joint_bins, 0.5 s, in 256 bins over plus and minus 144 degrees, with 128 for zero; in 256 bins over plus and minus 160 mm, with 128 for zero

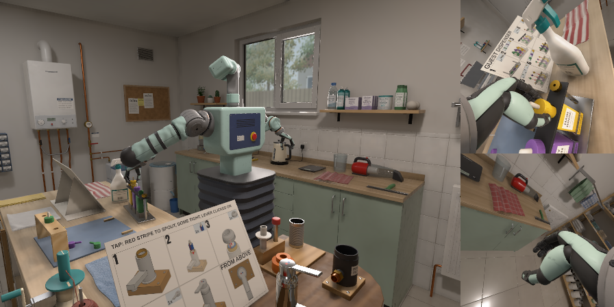R joints 58 15 105 139 -39 -94 23, 31 -562 290, 0 0 -100, -72 -69 0, 40, tips 12 13 104, 18 66 105, 3 66 105. L joints 28 57 -43 112 61 -114 131, 439 337 164, -1 1 -100, -70 -72 0, 26, tips 13 -19 104, 18 -58 105, 3 -57 105. Torso joints 455. Base. Camera -973 1001 571, 69 -70 -17, -71 -70 -1

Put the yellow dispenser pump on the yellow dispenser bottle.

128 128 128 128 128 128 128 128 128 128 128 128 128 128 128 128 128 127 127 127 127 126 130 127 34 128 128 128 128 128 128 128 128 128 128 128 128 128
